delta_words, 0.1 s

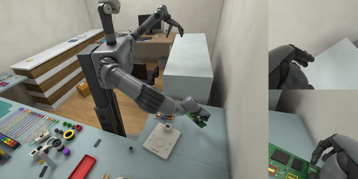R 338 740 616, -1 100 -1, 97 1 24, 7, tips 17 30 108, 25 62 109, 6 45 64, -13 42 57. L 296 352 1209, 0 100 0, -98 0 21, 96, tips 17 13 122, 29 -106 123, 6 -107 125, -18 -107 121. Base. Camera 877, -7 58 81, 99 12 0

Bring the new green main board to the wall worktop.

R right 19 down 11 near 28 cw 2 close 7t502513494i499489493m500500500r500499500 L right 0 B500500500
